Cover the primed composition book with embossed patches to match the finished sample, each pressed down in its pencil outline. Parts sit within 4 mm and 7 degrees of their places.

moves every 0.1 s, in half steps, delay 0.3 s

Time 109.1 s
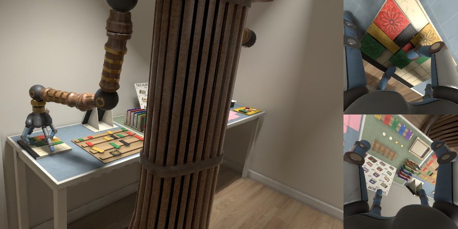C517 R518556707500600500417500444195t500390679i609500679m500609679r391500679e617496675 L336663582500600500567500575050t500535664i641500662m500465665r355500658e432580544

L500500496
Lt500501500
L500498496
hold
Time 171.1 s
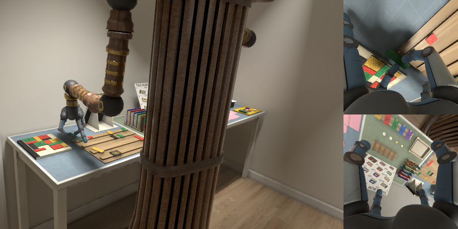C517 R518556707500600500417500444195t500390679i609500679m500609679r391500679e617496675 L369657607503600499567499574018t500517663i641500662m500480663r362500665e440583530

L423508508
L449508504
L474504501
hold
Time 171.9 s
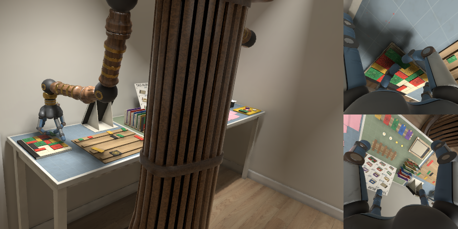C517 R518556707500600500417500444195t500390679i609500679m500609679r391500679e617496675 L341660609503600498567499574018t500517663i639500663m500480663r360500663e428576559

L499516497
L499508497m500502499r499500499
L501502498t500499500m500501500
L501500498t500501500m500499500r499500500
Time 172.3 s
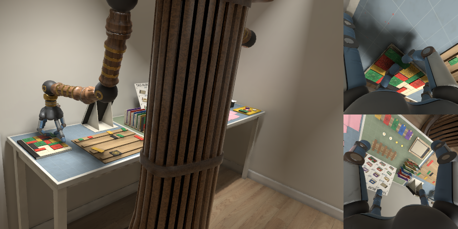C517 R518557707500600500417500444195t500390679i609500679m500609679r391500679e617496675 L341662610503600498567499574018t500517663i639500663m500480663r360500663e428576559

Lt500502500m500498500r499500499
Lt500503500m500497500
Lt500504500i503500497m500498500r497500497
Li505500496r496500496
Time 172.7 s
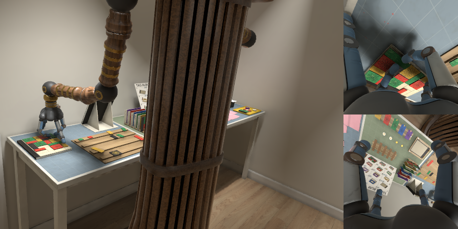C517 R518556707500600500417500444195t500390679i609500679m500609679r391500679e617496675 L341663610503600498567500574018t500517663i639500663m500480664r361500663e428576559

Lt500502500i506500495m500500499r495500496
Lr496500497
Li502500498
hold
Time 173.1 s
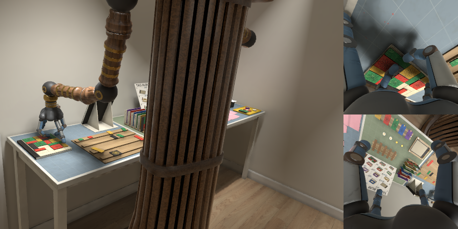C517 R518556707500600500417500444195t500390679i609500679m500609679r391500679e617496675 L341663610503600498567500574025t500522663i643500660m500477664r358500660e428576559

hold
L499494497t500495500m500505500
L498492499r500500499
L495494501t500495500
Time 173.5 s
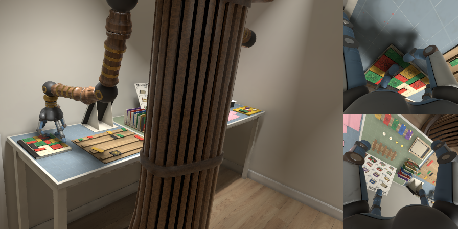C517 R518556707500600500417500444195t500390679i609500679m500609679r391500679e617496675 L341663610503600498567500574025t500522663i644500660m500478663r354500658e428576559

L490498505t500495500m500505500
L492504505t500495500m500505500
L498510499t500496500m500505500
L500512496t500499499i502500498m500501499r495500496
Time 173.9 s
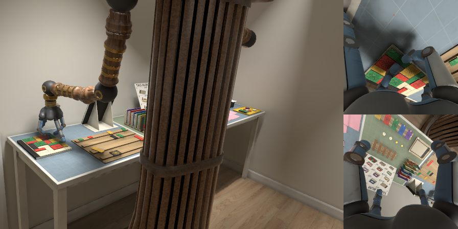C517 R518556707500600500417500444195t500390679i609500679m500609679r391500679e617496675 L340662610503600498567499574015t500517663i643500660m500482663r358500661e428576559

L500508496t500499499i501500499m500501499r496500496
L500506496i503500498m500501500r495500496
Li502500498r497500497
Lr497500498
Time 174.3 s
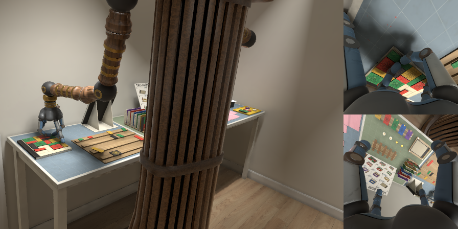C517 R518556707500600500417500444195t500390679i609500679m500609679r391500679e617496675 L340664611503600498567499574006t500512662i643500661m500487662r358500662e427575561

Li499500501
hold
Li498500502r500500499
L502502497r502500501
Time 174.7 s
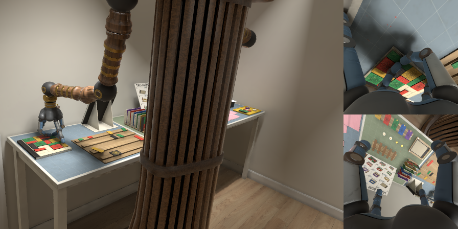C517 R518556707500600500417500444195t500390679i609500679m500609679r391500679e617496675 L340664611503600498567500574004t500511661i644500659m500489661r357500661e427575561

L514490499t500504501i500500499m500496501r501500500
L535478504t500509502i502500498m500491502r498500498
L570472512t500512501i504500496m500488501r496500497
L601472519i505500496r497500498
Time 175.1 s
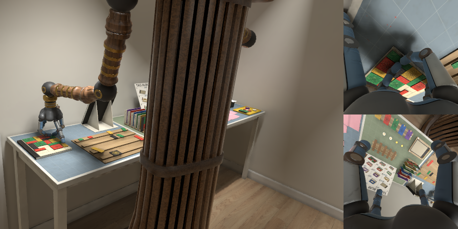C517 R518557707500600500417500444195t500390679i609500679m500609679r391500679e617496675 L340664611503600498567499574004t500511662i643500661m500488662r358500660e427575561

L616478521502498501500r498500499
L621486524i505500496
L624492523501498498500i502500498
L623494525501498498500
